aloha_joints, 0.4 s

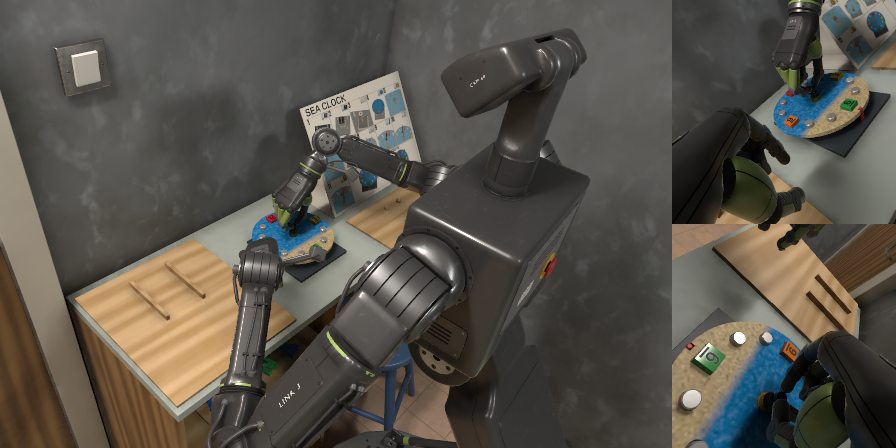R joints 45 26 -40 85 73 -82 -56, 503 -95 61, 8 0 -100, 0 100 0, 2, tips 18 33 107, 18 56 108, 7 44 67, -10 42 60, -21 41 55. L joints 15 43 -32 132 43 -59 24, 387 81 99, 6 -35 -93, -82 52 -25, 15, tips 15 -26 124, 15 -68 125, 6 -43 74, -10 -41 66, -22 -39 60. Torso joints 444. Base. Camera -164 679 864, 45 -65 -61, -77 -63 9
[0.259, 0.746, -0.555, 2.297, 0.758, -1.025, 0.421, 0.15, 0.015, -0.026, 0.124, 0.015, -0.068, 0.125, 0.006, -0.043, 0.074, -0.010, -0.041, 0.066, -0.022, -0.039, 0.060, 0.781, 0.449, -0.690, 1.484, 1.281, -1.430, -0.971, 0.02, 0.018, 0.033, 0.107, 0.018, 0.056, 0.108, 0.007, 0.044, 0.067, -0.010, 0.042, 0.060, -0.021, 0.041, 0.055, 0.444, 0.000, 0.000, 0.000]

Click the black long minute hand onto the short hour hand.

[0.259, 0.746, -0.555, 2.297, 0.758, -1.025, 0.421, 0.15, 0.015, -0.026, 0.124, 0.015, -0.067, 0.126, 0.006, -0.044, 0.074, -0.010, -0.041, 0.065, -0.022, -0.039, 0.060, 0.778, 0.447, -0.691, 1.481, 1.279, -1.425, -0.974, 0.00, 0.018, 0.036, 0.106, 0.020, 0.052, 0.106, 0.007, 0.044, 0.067, -0.010, 0.042, 0.060, -0.021, 0.041, 0.055, 0.444, 0.000, 0.000, 0.000]
